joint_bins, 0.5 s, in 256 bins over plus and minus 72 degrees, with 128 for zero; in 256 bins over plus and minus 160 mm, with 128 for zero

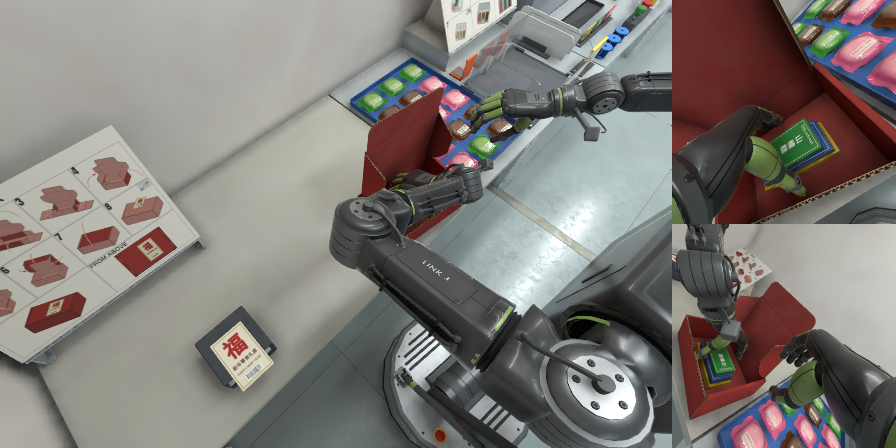R joints 51 82 -65 128 77 -17 0, 432 -201 992, 33 33 -88, 62 63 47, 47, tips 15 16 124, 21 78 125, 4 78 125, -12 78 122, -28 80 109. L joints 80 9 -111 100 37 -77 106, 452 -40 829, 0 0 -100, -100 1 0, 96, tips 15 12 123, 21 -104 125, 4 -106 125, -13 -107 121, -27 -102 104. Torso joints 435. Base. Camera 181 429 1597, 39 -29 -87, -60 -80 0

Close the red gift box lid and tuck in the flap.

128 128 128 128 128 128 128 124 128 128 128 128 128 128 128 128 128 128 128 128 128 128 128 136 132 134 138 135 122 125 255 128 128 128 128 128 128 128 128 128 128 128 128 128 128 128 129 128 128 128
